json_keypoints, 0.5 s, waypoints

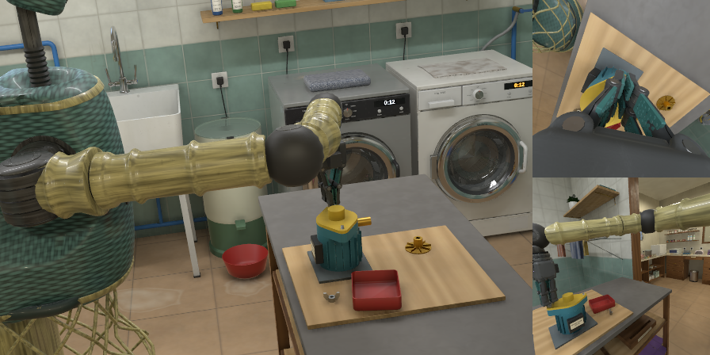R 662 214 176, 0 0 -100, 92 38 -1, 3. Camera 630 -1586 934, -7 93 -36, 100 4 -9
{"arm": {"points": [662.5, 214.5, 295.5, 651.2, 209.6, 175.6, 672.8, 218.6, 175.5]}}

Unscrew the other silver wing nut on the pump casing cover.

{"arm": {"points": [662.2, 214.7, 296.4, 660.3, 205.2, 176.4, 663.6, 224.9, 176.5]}}
